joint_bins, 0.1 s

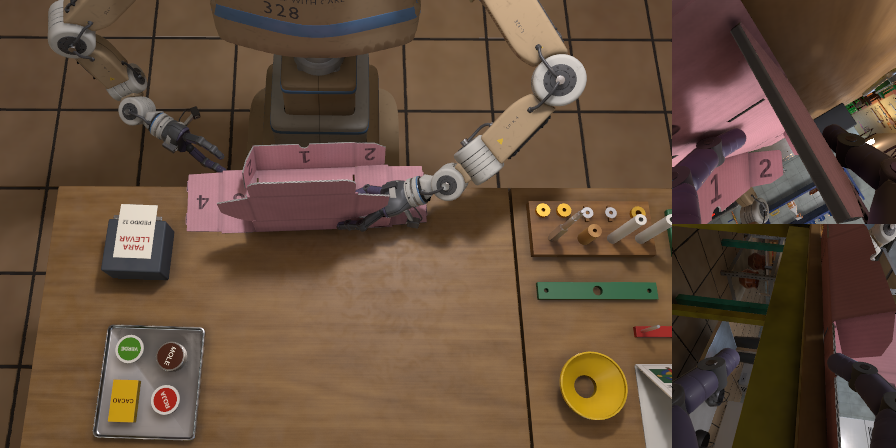R joints 23 55 -108 80 58 39 53, 276 -228 748, 52 85 -8, -1 10 100, 69, tips 0 -44 146, 0 42 146. L joints 75 41 -108 92 -9 20 -61, 424 68 832, 12 -86 -49, 87 -14 46, 60, tips 0 39 146, 0 -38 147. Torso joints 455. Base. Camera 859 47 2103, -31 0 -95, -1 100 0

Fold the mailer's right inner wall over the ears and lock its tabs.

127 123 132 120 127 130 132 140 128 128 128 128 128 128 128 128 128 128 128 128 128 159 128 128 128 128 128 128 128 128 128 128
